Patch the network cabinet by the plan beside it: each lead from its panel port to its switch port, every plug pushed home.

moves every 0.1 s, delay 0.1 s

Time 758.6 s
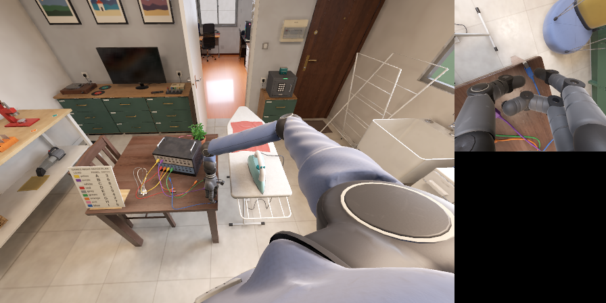C543 R474739387503596473468475408000t500480669i515516678m485475619e565603396

R500506499
R501502498
hold
R500499499
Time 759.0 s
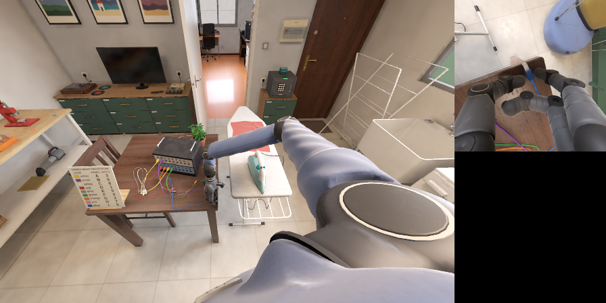C543 R475741387503596473468475408000t500480669i515516678m485475619e565604395

hold
hold
hold
R499501499500502500500
R498503499500503500500
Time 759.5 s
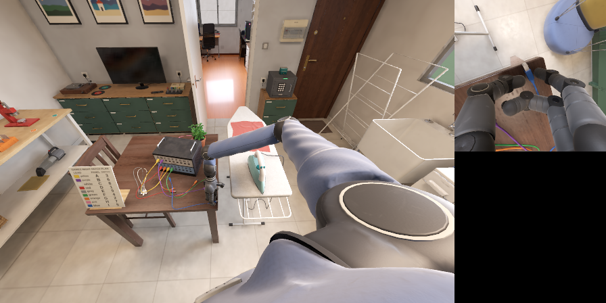C543 R474742387502596473467475409000t500480669i515516678m485475619e565604395

R498502499500503501500
hold
R500499499500500500500t500501498
Rt500499497
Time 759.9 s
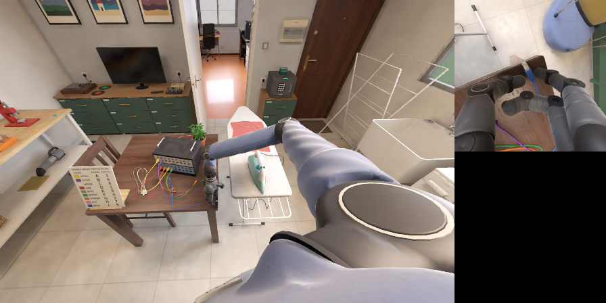C543 R474743387501596473465475410000t500480669i515516678m485475619e565605395

Rt500501497
R500499498t500500499
R500500498t500500502
hold
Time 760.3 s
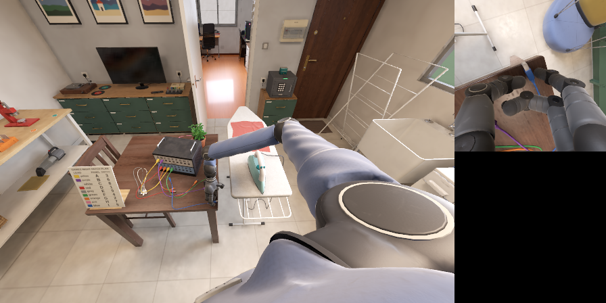C543 R474743387501596473465475410000t500480667i515516678m485475619e565605395

hold
R500500499
R500501499t500501499i500501500
Rt500502497
Rt500500497
Rt500500499
Rt500499502i500499500
Rt500506502i500498500
Ri500482492
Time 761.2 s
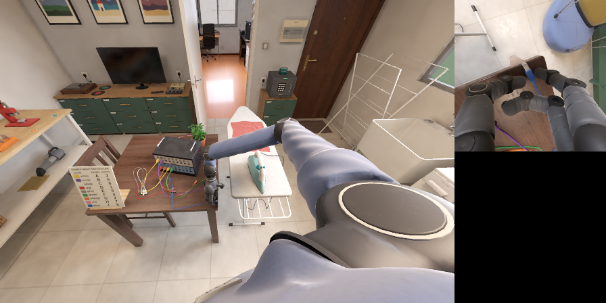C543 R474743387501596473465475410000t500481667i515517678m485475619e565605395

Rt500505501
Rt500502501
Rt500505498
Rt500509495
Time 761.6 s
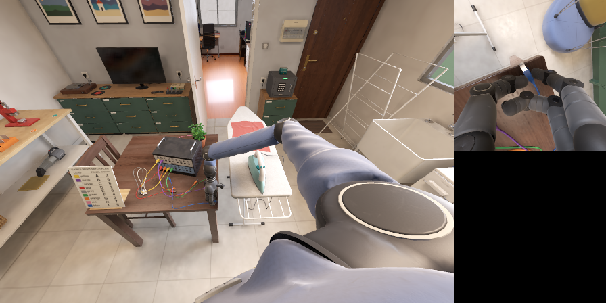C543 R474743387501596473465475410000t500485668i515510675m485475619e565605395

Rt500510495
Rt500511494
Rt500511494
Rt500512494
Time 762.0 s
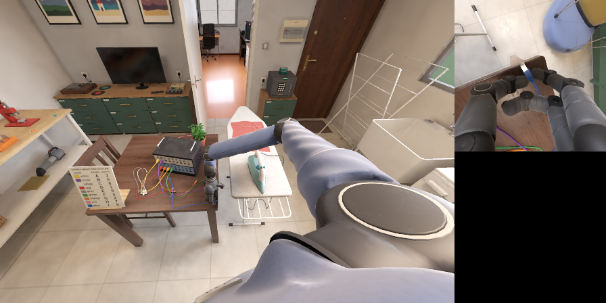C543 R474743387501596473465475410000t500486667i515511675m485475619e565605395

hold
hold
Rt500492503i500503502
Rt500489502i500503504
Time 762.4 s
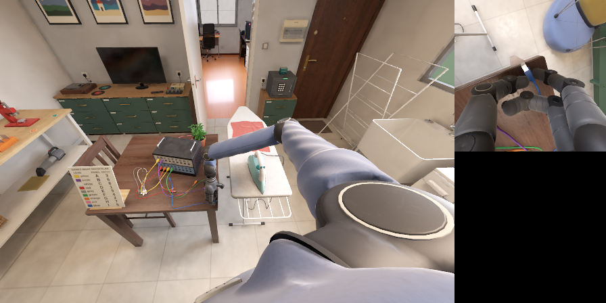C543 R474743387501596473465475410000t500487667i515512675m485475619e565605395

Rt500488500i500502503
Rt500490499i500501503
Rt500494498i500503503
Rt500503497i500504503
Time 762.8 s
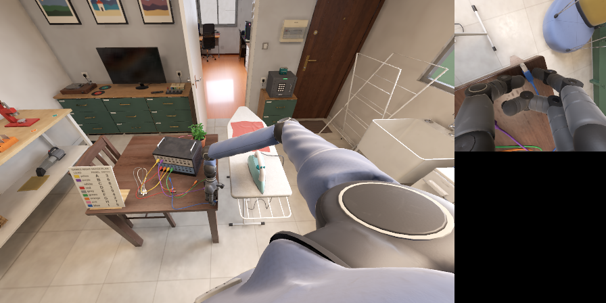C543 R474743387501596473466475410000t500476667i515512677m485475619e565605395

Rt500508501i500501499
Ri500502498
Rt500504503i500503498
Rt500501502i500503499
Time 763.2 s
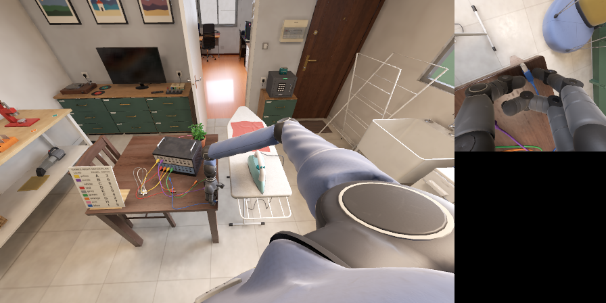C543 R474743387501596473465475410000t500482667i515513676m485475619e565605395

Rt500501501i500502501
Rt500502499i500499501
Rt500503497
R499501498t500501497i500497501
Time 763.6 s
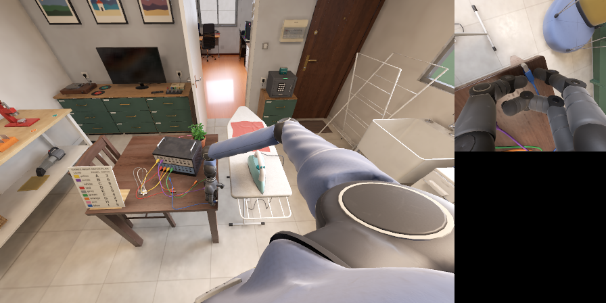C543 R474743387501596473465475410000t500485667i515515676m485475619e565605395

R500503499t500499500i500496501
Ri500495502
Rt500498501i500494502
R500504499t500499502i500493501
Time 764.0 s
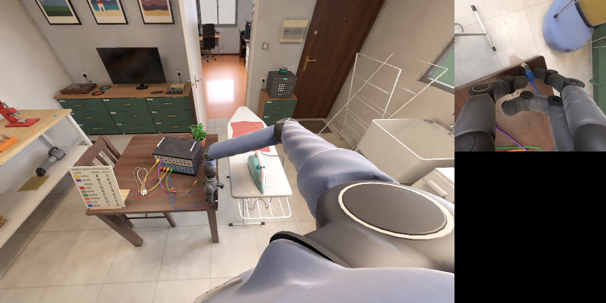C543 R474743387501596472465474410000t500484667i515513677m485475619e564606395

Ri500494500
Ri500495498
R500503499t500499501i500496497
R500501499i500497496
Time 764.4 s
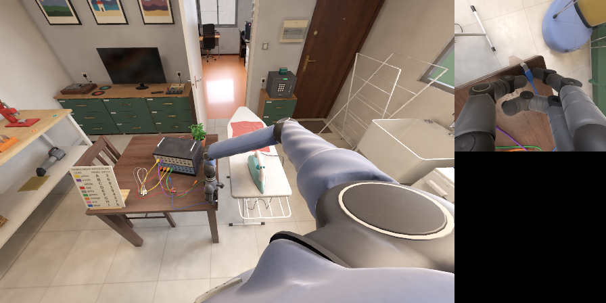C543 R474743387501596472465474410000t500483668i515512678m485475619e564606395

Ri500497497
Rt500501499i500499498
R500499499t500502497i500501500
Rt500501497i500503501
